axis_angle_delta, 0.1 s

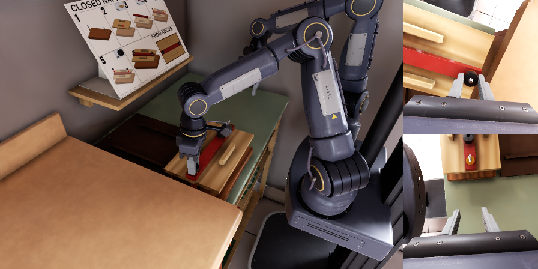R 412 -104 187, 1 34 -94, 100 -2 1, 44. L 429 300 128, 0 0 -100, -21 98 0, 29. Base. Camera 161 797 680, 35 -71 -61, -89 -45 1

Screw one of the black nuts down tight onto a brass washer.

left position: 0.0 0.0 0.0; rotation: 0.19 -0.02 -0.98 2.5; gripper: 1.9
